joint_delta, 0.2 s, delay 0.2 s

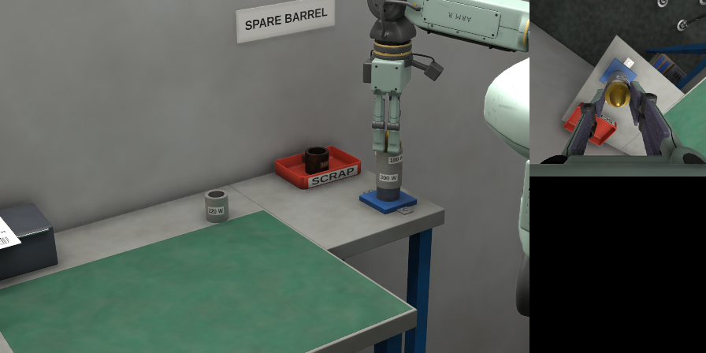R joints 60 119 -89 80 -62 95 163, 758 -149 127, 0 0 -100, -63 78 0, 39. Torso joints 550. Base. Camera -351 741 668, 80 -46 -40, -51 -86 -3

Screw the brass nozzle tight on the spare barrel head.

R503505494503506494551490 B500500500
